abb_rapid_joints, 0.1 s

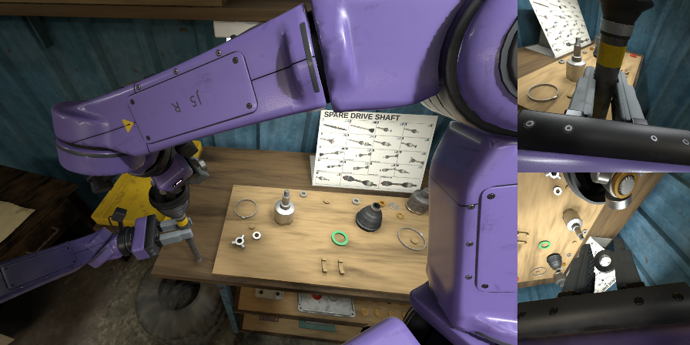R joints 156 2 54 101 93 95 -59, 466 -46 401, 44 -41 -80, 89 26 36, 27. L joints 92 33 48 83 55 -73 64, 492 11 191, -16 -99 1, -99 16 0, 25. Torso joints 835. Base. Head -23 45. Camera 124 -32 713, 65 -28 -71, -40 -92 0
T_ROB_R: MoveAbsJ [156.2,1.9,53.7,100.5,92.9,95.1,-58.5], vmax, fine, tool0;
T_ROB_R: g_MoveTo 26.8;
T_ROB_L: MoveAbsJ [92.3,33.0,48.3,83.4,55.2,-73.5,64.0], vmax, fine, tool0;
T_ROB_L: g_MoveTo 24.6;
Set_torso [834.6];
Set_base [0.0,0.0,0.0];
Set_head [-23.4,45.0];

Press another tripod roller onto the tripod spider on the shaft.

T_ROB_R: MoveAbsJ [157.0,0.7,58.1,98.8,92.1,95.1,-79.1], vmax, fine, tool0;
T_ROB_R: g_MoveTo 16.9;
T_ROB_L: MoveAbsJ [92.3,32.9,48.3,83.2,55.1,-73.5,64.0], vmax, fine, tool0;
T_ROB_L: g_MoveTo 14.5;
Set_base [0.2,0.0,0.0];
Set_head [-23.3,45.0];
